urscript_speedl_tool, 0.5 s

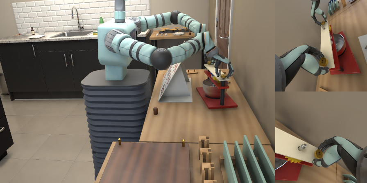R 396 427 1238, -1 100 -1, 94 0 -35, 34, tips 13 16 104, 20 63 105, 5 62 105. L 394 429 1496, 0 100 1, -50 -1 86, 32, tips 12 -18 104, 20 -63 105, 6 -62 105. Base. Camera 605, -3 36 93, 100 7 0

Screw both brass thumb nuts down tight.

speedl(in_tool([-0.002, 0.001, 0.001, 0.00, 0.00, -1.78]), a=5) # right
rq_move(143) # right
set_thumb([0.000, 0.000, 0.000]) # right
set_index([0.000, -0.005, 0.000]) # right
set_middle([0.000, 0.000, 0.000]) # right
speedl(in_tool([0.000, -0.002, -0.001, 0.01, 0.00, -1.95]), a=5) # left
rq_move(144) # left
set_thumb([0.000, 0.000, 0.000]) # left
set_index([0.000, 0.003, 0.000]) # left
set_middle([0.000, 0.003, 0.000]) # left
set_base([0.000, 0.000, 0.000])
